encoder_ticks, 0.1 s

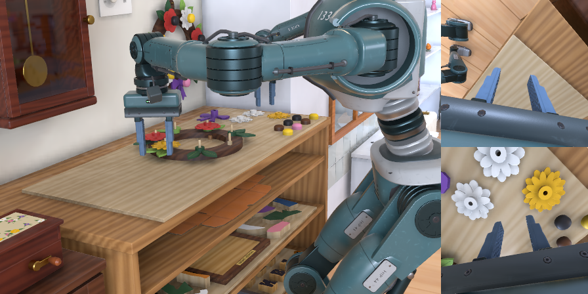R joints 62 107 -84 97 -84 69 -125, 258 -605 72, 0 0 -100, -91 -41 0, 38. L joints 90 42 -90 98 -90 90 -32, 477 181 145, 0 0 -100, 100 2 0, 46. Torso joints 335. Base. Camera 235 1350 492, 9 -96 -28, -100 -8 -4
2758,3268,1095,3148,1090,2835,623,38,3076,2524,1026,3167,1029,3074,1679,46,335,0,0,2048

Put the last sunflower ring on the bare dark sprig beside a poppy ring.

2748,3299,1053,3087,1132,2795,516,38,3076,2524,1026,3166,1029,3074,1679,46,335,0,0,2048
